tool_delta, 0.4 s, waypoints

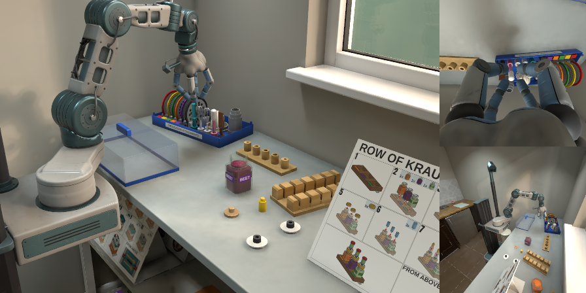R -90 503 1641, 9 98 19, 2 -20 98, 31, tips 0 -25 158, 25 0 158, 0 25 157, -25 0 157. Base. Camera 701, 0 39 92, 100 1 0

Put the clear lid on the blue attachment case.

R634443491502492506501t500500500i500500500m500500500r500500500 B500500500
